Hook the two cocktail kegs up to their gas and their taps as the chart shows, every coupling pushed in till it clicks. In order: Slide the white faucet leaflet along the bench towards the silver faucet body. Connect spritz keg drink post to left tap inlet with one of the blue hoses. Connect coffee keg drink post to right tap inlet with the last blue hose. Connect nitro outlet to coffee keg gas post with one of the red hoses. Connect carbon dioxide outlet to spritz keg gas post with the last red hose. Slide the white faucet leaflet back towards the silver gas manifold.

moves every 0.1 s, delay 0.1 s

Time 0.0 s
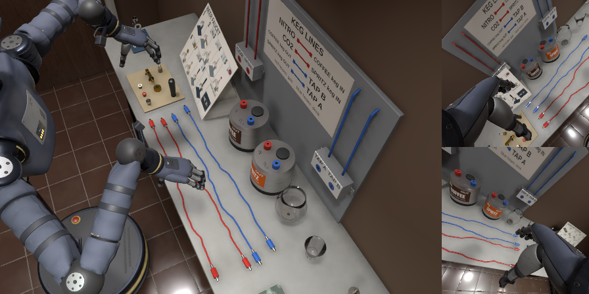C555 R469742392500600500598500517096t515488623i521606624m504606625r487607622l472604602e420723316 L432720493500600500402500483096t515512623i521394624m504394625r487393622l472396602e376700558

hold
B505500502
B516500506
B531500511
B544501516
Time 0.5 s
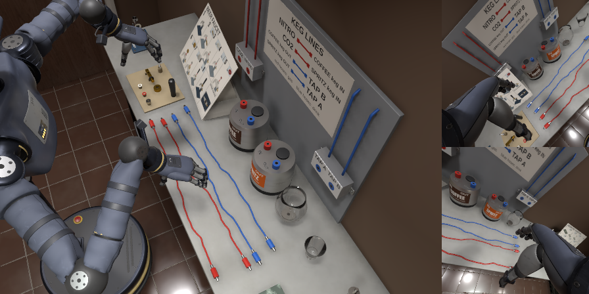C555 R474741395501600500598499519096t515488623i521606624m504606625r487607622l472604602e428723319 L435720495501600500402501481096t515512623i521394624m504394625r487393622l472396602e380700560

B553501520
B556501520
B555501519
B548501518
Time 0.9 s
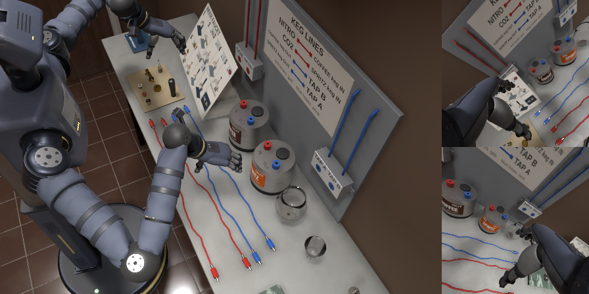C555 R502742409499600500597501525096t515488623i521606624m504606625r487607622l472604602e458723329 L457721507500600500403500475096t515512623i521394624m504394625r487393622l472396602e395700567

B537501513
B523500507
hold
hold
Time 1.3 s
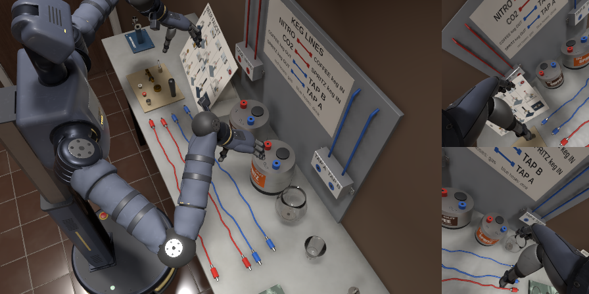C555 R513742416499600500596501527096t515488623i521606624m504606625r487607622l472604602e471723335 L466721512499600500404499473096t515512623i521394624m504394625r487393622l472396602e402700571

hold
hold
hold
hold
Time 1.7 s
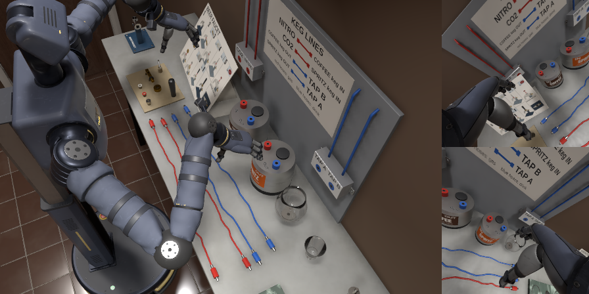C555 R511742415500600500596500527096t515488623i521606624m504606625r487607622l472604602e470723335 L464720511500600500404500473096t515512623i521394624m504394625r487393622l472396602e402700571

hold
hold
hold
hold
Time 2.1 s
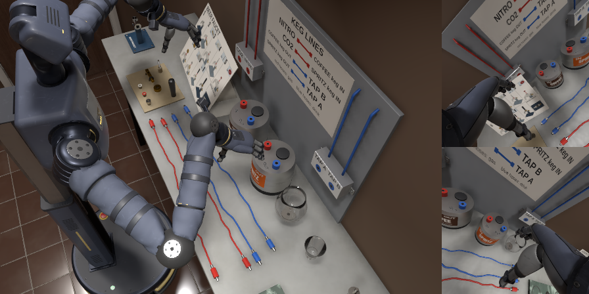C555 R512742415500600500596500527096t515488623i521606624m504606625r487607622l472604602e471723335 L464720511500600500404500473096t515512623i521394624m504394625r487393622l472396602e402700571

L505502507t500495501i500505501m500506500r500506500l500504502
L510505516500500501500t500489501i500512501m500512500r500512500l500509505
L515508527499500503500t500488501i500513501m500512500r500512500
L520510536499500503500t500487500i500511500m500512500r500512500l500506503
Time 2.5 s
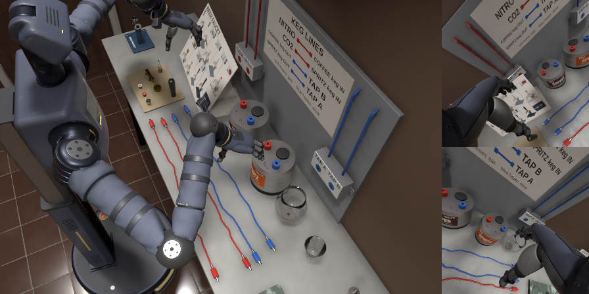C555 R512742415500600500596500527096t515488623i521606624m504606625r487607622l472604602e471723335 L468722518498600499404498473082t515502624i521406626m504405625r488404622l472403606e399702572

L522510540499500503500t500488500i500511500m500512500r500512500l501509503
L523511541499500503500t500488500i500511500m500512500r500512500l501510502
L524511541500499502500t500488500i500511500m500512500r500512500l500511501
L524511541500499502500t500489500i500511500m500511500r500511500l500512500
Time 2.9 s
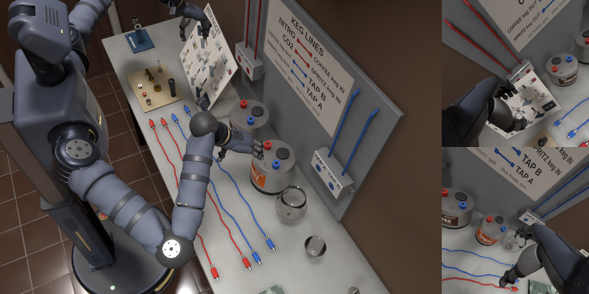C555 R512742415500600500596500527096t515488623i521606624m504606625r487607622l472604602e471723335 L477727536493600498404493472053t515487624i521420626m504419625r488419622l473415609e394705573

L523511540499500503500t500496500i500502500m500501500r500505500l500507500
L523511540499500503500t501483497i500509498m500504499r500504500l500505500
L523511541500500502500t500498500i500502500m500503500
L523512540500499502500t501490498i500508499m500506499e511501497
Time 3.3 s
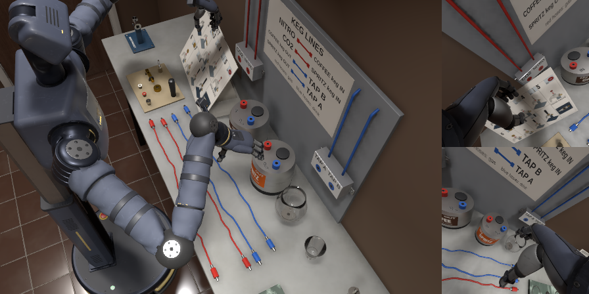C555 R512742415500600500596500527096t515488623i521606624m504606625r487607622l472604602e471723335 L487732554488599496405487472032t516474623i521429625m504426625r488426622l472424609e397707572

L522515535500499502500t499506501i500498500m500501500l500501500e514501496
L521517529500500502500i500498500e515503495
L517521518e511505496
L512521509
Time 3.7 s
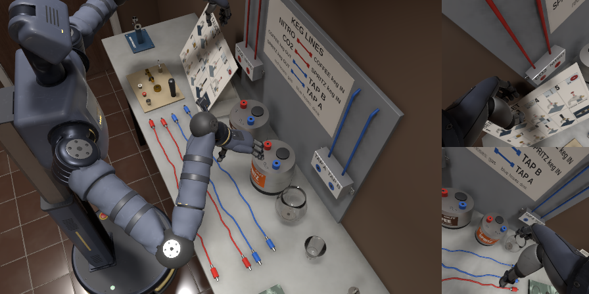C555 R512742415500600500596500527096t515488623i521606624m504606625r487607622l472604602e470723335 L496740567484599495405484472037t515479624i521427625m504427625r488427622l472424609e403708570

L507518503
L504512501
L502506500
hold
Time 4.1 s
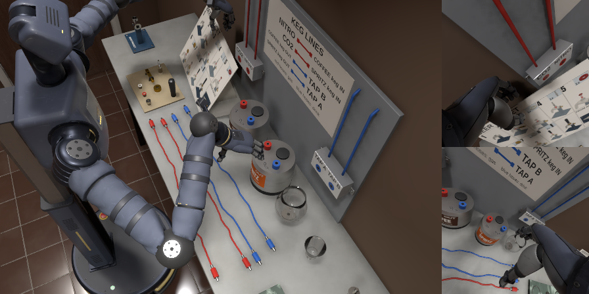C555 R512742415500600500596500527096t515488623i521606624m504606625r487607622l472604602e471723335 L498745568485599496405484472038t515480624i521427625m504427625r488427622l472424609e404710570

hold
hold
L500504500
L500509500
L500515500
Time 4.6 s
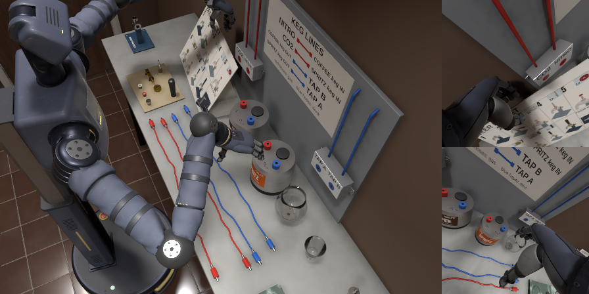C555 R512742415500600500596500527096t515488623i521606624m504606625r487607622l472604602e471723335 L498747568485599496405484472038t515480624i521427625m504427625r488427622l472424609e404711570

L500518500
L499517500
L498515499
L498511499
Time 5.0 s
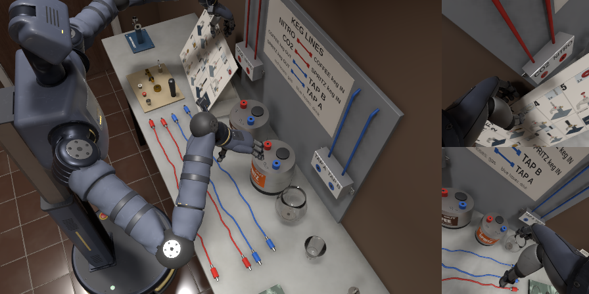C555 R512742415500600500596500527096t515488623i521606624m504606625r487607622l472604602e471723335 L498754568485599496405484472038t515480624i521427625m504427625r488427622l472424609e402714570

L498507500
L499503500
hold
hold
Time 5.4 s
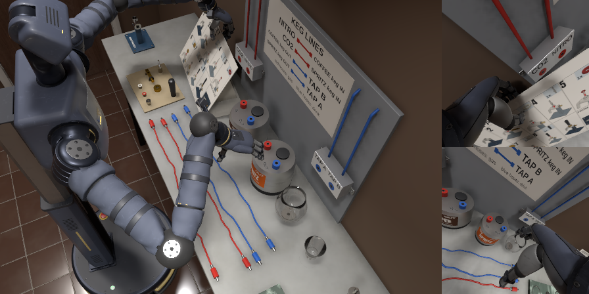C555 R512742415500600500596500527096t515488623i521606624m504606625r487607622l472604602e471723335 L497757568485599496405484472038t515480624i521427625m504427625r488427622l472424609e402714570

Lt500496500i500503500m500503500r500504500l500505500
Lt500495500i500504500m500504500r500505500
Lt500495500i500504500m500504500r500505500l500505500
Lt500496500i500504500m500504500r500505500l500505500
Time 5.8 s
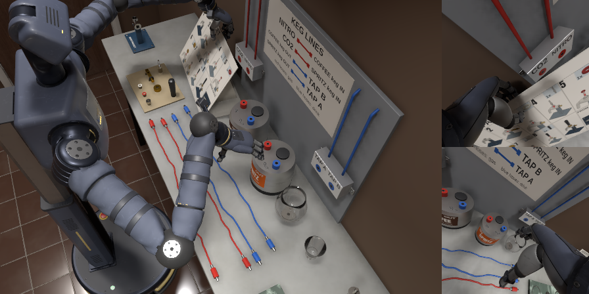C555 R512742415500600500596500527096t515488623i521606624m504606625r487607622l472604602e471723335 L497757568485599496405484472029t515475624i521431625m504431625r488431622l472429609e402714570

Lt500496500i500504500m500504500r500505500l500505500
Lt500496500i500504500m500504500r500505500l500505500
Lt500496500i500504500m500504500r500505500l500505500
Lt500496500i500504500m500504500r500505500l500505500
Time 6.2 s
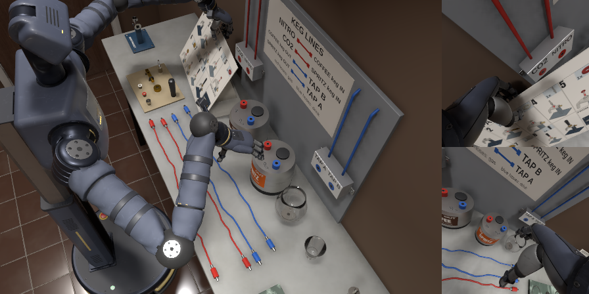C555 R512742415500600500596500527096t515488623i521606624m504606625r487607622l472604602e471723335 L497757568485599496405484472020t515470624i521436625m504436625r488438622l472435609e402714570

Lt500496500i500504500m500504500r500505500l500499500
Lt500496500i500504500m500504500r500505500
Lt500496500i500504500m500504500r500503500
Lt500496500i500504500m500504500r500500499
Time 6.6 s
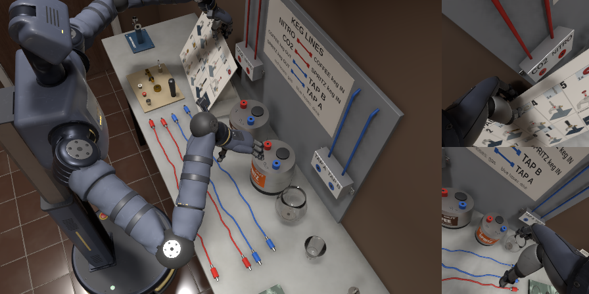C555 R512742415500600500596500527096t515488623i521606624m504606625r487607622l472604602e471723335 L497757568485599496405484472010t515466624i521441625m504441625r487442622l472434609e402714570

Lt500496500i500504500m500504500
Lt500496500i500505500m500504500
Lt500496500i500505500m500505500
Lt500496500i500506500m500499500
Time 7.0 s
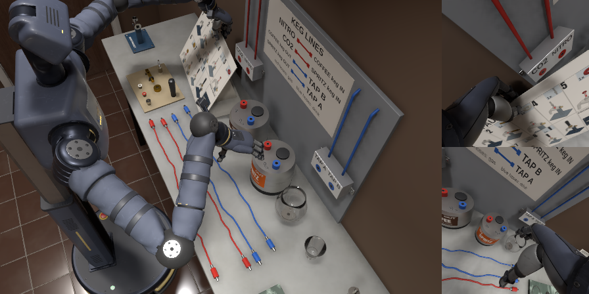C555 R512742415500600500596500527096t515488623i521606624m504606625r487607622l472604602e471723335 L497757568485599496405484472002t515462625i521445626m504445626r487441621l472434609e402714570

Lt500497499i500502499m500501500
L499500500t501489496i499506497m500503498l500501500
Lt502482493i499510495m500505498r500501500
Lt502482492i499511495m500505497
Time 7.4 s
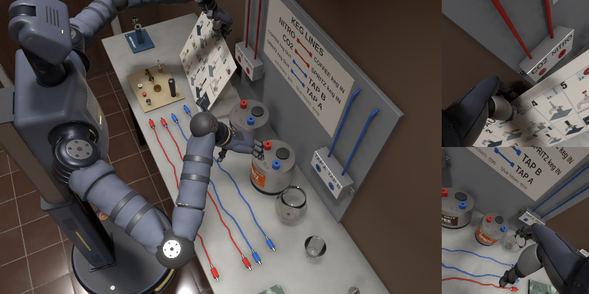C555 R512742415500600500596500527096t515488623i521606624m504606625r487607622l472604602e471723335 L497757568485599496405484472000t515458624i521445626m504445625r487442621l472435609e402714570

Li499512495m501506497l500501500
Lr500502500
Ll500501500
Ll500501500
hold
Lr500502499l500501500
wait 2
L500498500
hold
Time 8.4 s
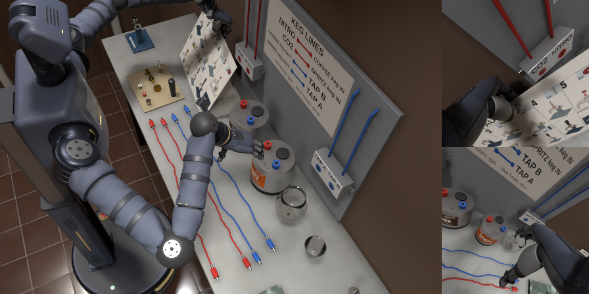C555 R512742415500600500596500527096t515488623i521606624m504606625r487607622l472604602e471723335 L497757568485599496405484472000t515459623i520446625m505445625r487443621l472437609e402714570

hold
L500499499
hold
L499499500
L498499503
L497500507500499500500
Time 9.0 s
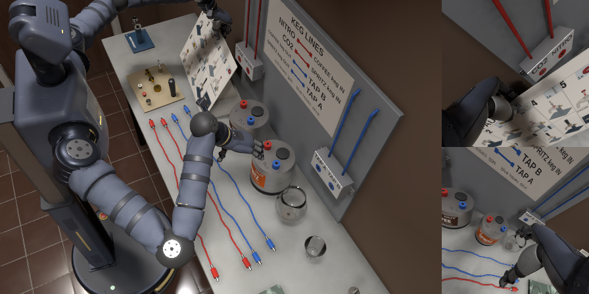C555 R512742415500600500596500527096t515488623i521606624m504606625r487607622l472604602e471723335 L497756568485599496405484472000t515458623i520446625m505445625r487443621l472437609e401714570

L496501512
L493501518500499500500
L489501524500499500500
L487500528500499500500
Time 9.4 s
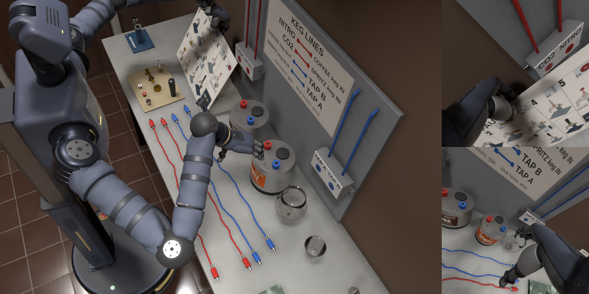C555 R512742415500600500596500527096t515488623i521606624m504606625r487607622l472604602e471723335 L494757576485599495406484471000t516458623i520445625m505445625r487444621l472437609e399714571

L486500530500498500500
L486499529t501484494i500513495l500501500
L486499529
L487499529501499500500e491494503
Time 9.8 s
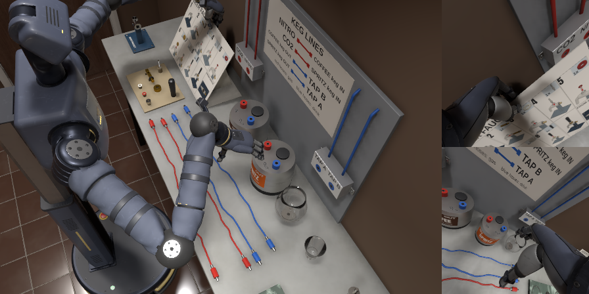C555 R512742415500600500596500527096t515488623i521606624m504606625r487607622l472604602e471723335 L488757588485599495406484469000t516458624i522445626m505446625r487444621l472438609e394714572

L486500530
L486499529500499499500
L486499529500499499500
L486499529500499500500
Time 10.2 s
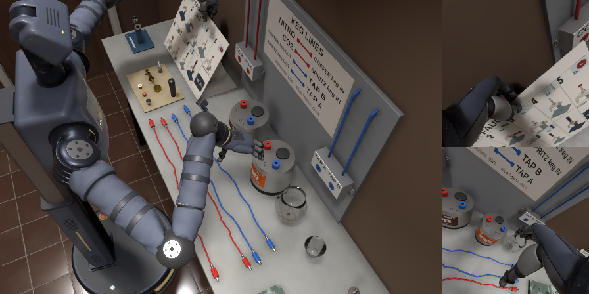C555 R512742415500600500596500527096t515488623i521606624m504606625r487607622l472604602e471723335 L482757601486599495407485467000t516458624i522445626m505446625r487444621l472438609e390712573

L487500526
L490500521
L494499514501499500500
L497499507
